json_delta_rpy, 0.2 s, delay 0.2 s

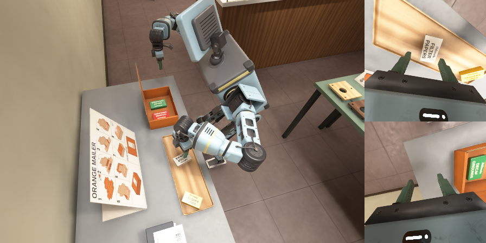R 418 -265 163, -1 1 -100, 0 100 1, 60. L 433 367 89, 6 2 -100, -29 96 0, 70. Base. Camera 561 852 1000, -16 -58 -80, -97 26 1

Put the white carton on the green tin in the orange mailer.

{}
